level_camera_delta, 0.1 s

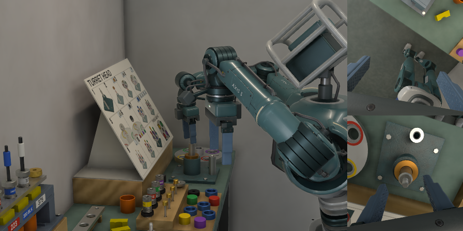R 53 544 1951, 8 100 3, 31 1 -95, 58. L 102 377 1234, 0 100 0, -16 0 99, 110. Base. Camera 1670, 0 23 97, 100 1 0

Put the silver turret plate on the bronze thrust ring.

R505468524500500501490 L500500500
